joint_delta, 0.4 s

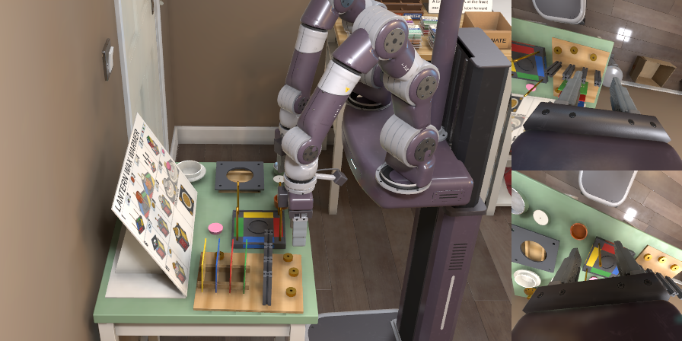R joints -38 19 21 121 1 19 9, 297 -3 137, -1 0 -100, -48 88 0, 62. L joints 26 8 19 121 -1 33 -28, 328 321 206, -1 1 -100, 6 100 1, 52. Torso joints 752. Base. Camera 552 1551 1213, -9 -82 -56, -100 9 1

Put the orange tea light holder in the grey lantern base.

R579565560492480380173500 L388554506451515488577500 B500500500
